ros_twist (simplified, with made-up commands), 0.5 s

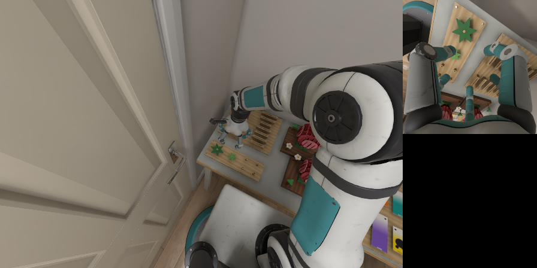R 412 280 134, 1 -1 -100, 89 -45 1, 93, tips 0 -54 146, 52 -17 146, 32 44 146, -32 44 146, -52 -17 146. Base. Camera 0 220 831, 44 24 -87, 48 -88 0

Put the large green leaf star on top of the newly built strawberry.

twist: {linear: {x: -0.066, y: 0.082, z: -0.098}, angular: {x: 0.00, y: 0.01, z: -0.10}}
gripper: {position: 0.094}
thumb: {thumb_x: 0.000, thumb_y: 0.000, thumb_z: 0.000}
index: {index_x: 0.000, index_y: 0.000, index_z: 0.000}
middle: {middle_x: 0.000, middle_y: 0.000, middle_z: 0.000}
ring: {ring_x: 0.000, ring_y: 0.000, ring_z: 0.000}
little: {little_x: 0.000, little_y: 0.000, little_z: 0.000}
cmd_vel: {linear: {x: 0.000, y: 0.000}, angular: {z: 0.000}}
